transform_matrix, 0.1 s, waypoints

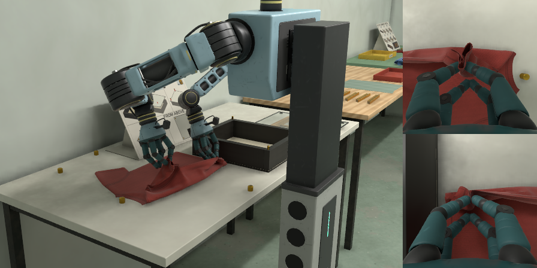R 330 -112 845, -45 0 -90, -1 100 0, 0, tips 18 -6 132, 19 10 131, -19 5 132, -19 -5 132. L 357 136 889, -39 4 -92, 11 99 0, 0, tips 19 -3 129, 19 -18 130, -19 -5 132, -19 4 132. Base. Camera -606 1277 1446, 55 -78 -30, -82 -58 0
right matrix: -0.895 -0.010 -0.446 0.330 -0.009 1.000 -0.004 -0.112 0.446 0.001 -0.895 0.845; gripper: 0.000; thumb: 0.018 -0.006 0.132; index: 0.019 0.010 0.131; middle: -0.019 0.005 0.132; ring: -0.019 -0.005 0.132
left matrix: -0.914 0.109 -0.392 0.357 0.100 0.994 0.044 0.136 0.394 0.001 -0.919 0.889; gripper: 0.000; thumb: 0.019 -0.003 0.129; index: 0.019 -0.018 0.130; middle: -0.019 -0.005 0.132; ring: -0.019 0.004 0.132
base: 0.000 0.000 0.000

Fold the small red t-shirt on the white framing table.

right matrix: -0.908 -0.010 -0.418 0.317 -0.010 1.000 -0.003 -0.111 0.418 0.001 -0.908 0.851; thumb: 0.019 0.012 0.122; index: 0.019 -0.015 0.118; middle: -0.019 -0.019 0.117; ring: -0.019 0.019 0.117
left matrix: -0.939 0.028 -0.343 0.325 0.025 1.000 0.012 0.138 0.343 0.003 -0.939 0.909; thumb: 0.019 -0.027 0.110; index: 0.019 0.022 0.104; middle: -0.019 0.038 0.093; ring: -0.019 -0.038 0.093
